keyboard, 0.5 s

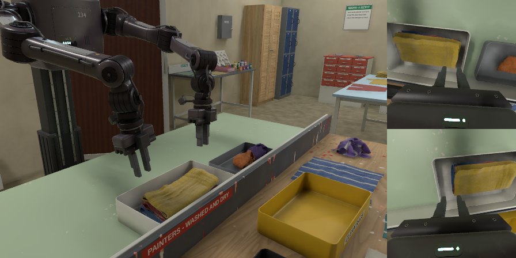R -146 373 762, 16 99 3, 63 -13 77, 26. L 32 374 984, 1 99 -16, 62 12 77, 24. Base. Camera 562, 0 31 95, 100 0 0

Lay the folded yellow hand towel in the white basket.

R> r20 L> a1 r20
